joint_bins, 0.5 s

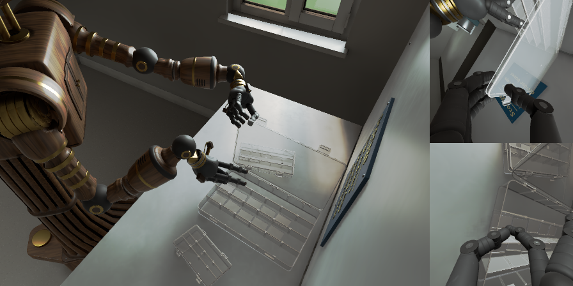R joints 10 11 113 6 -94 29, 577 -302 44, 49 -7 -87, 77 -42 48, 0, tips 0 5 136, 23 103 128, 0 14 148, -23 103 129. L joints 65 -20 23 -104 78 31, 685 -225 250, -10 -99 -10, 85 -3 -52, 15, tips 0 14 141, 23 -18 145, 0 -18 145, -23 -18 145. Torso joints 786. Camera 413 -896 945, 16 65 -75, 97 -23 0

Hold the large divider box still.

127 127 129 127 128 128 0 128 131 127 128 128 129 128 123 126 128 127 130 129 128 126 128 128 127 53 128 132 130 128 126 129 128 126 129 128 126 129 128
